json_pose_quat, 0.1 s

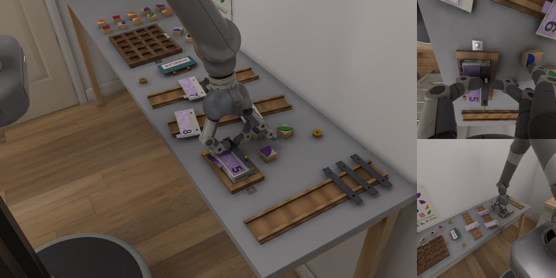R 581 -151 46, 6 -10 -99, 99 12 4, 10, tips 0 -19 158, 30 94 176, 0 14 160, -30 103 174. Camera 297 -844 723, 23 72 -66, 93 -36 -7
{"arm": {"position": [0.581, -0.151, 0.046], "rotation": [0.055, 0.662, 0.748, -0.019], "gripper": 0.010, "thumb": [0.000, -0.019, 0.158], "index": [0.030, 0.094, 0.176], "middle": [0.000, 0.014, 0.160], "ring": [-0.030, 0.103, 0.174]}}

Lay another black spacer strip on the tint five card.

{"arm": {"gripper": 0.008, "middle": [0.000, 0.014, 0.159], "ring": [-0.030, 0.104, 0.173]}}
